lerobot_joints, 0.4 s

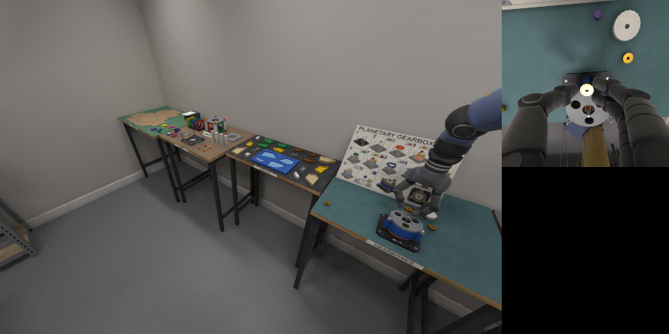R joints -14 136 -27 114 -33 26 -92, 512 -716 96, 0 1 -100, -84 -55 0, 23, tips 0 -23 176, 15 22 178, -15 22 178. Torso joints 580. Base. Camera 141 -24 615, 82 -15 -56, -18 -98 -1
{"j1.pos": -13.7, "j2.pos": 135.6, "j3.pos": -27.4, "j4.pos": 113.5, "j5.pos": -33.2, "j6.pos": 25.5, "j7.pos": -92.1, "grip.pos": 15, "thumb_x.pos": 0.0, "thumb_y.pos": -23.3, "thumb_z.pos": 176.3, "index_x.pos": 15.2, "index_y.pos": 21.9, "index_z.pos": 178.5, "middle_x.pos": -15.2, "middle_y.pos": 22.5, "middle_z.pos": 178.0, "t1.pos": 579.8, "forward.pos": 0.0, "left.pos": 0.0, "turn_left.pos": 0.0}

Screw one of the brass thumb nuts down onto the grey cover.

{"j1.pos": -17.4, "j2.pos": 141.0, "j3.pos": -30.9, "j4.pos": 114.2, "j5.pos": -24.1, "j6.pos": 26.5, "j7.pos": -136.2, "grip.pos": 15, "thumb_x.pos": 0.0, "thumb_y.pos": -23.5, "thumb_z.pos": 176.0, "index_x.pos": 15.2, "index_y.pos": 21.9, "index_z.pos": 178.5, "middle_x.pos": -15.2, "middle_y.pos": 22.6, "middle_z.pos": 178.0, "t1.pos": 579.9, "forward.pos": -0.1, "left.pos": 0.0, "turn_left.pos": 0.0}
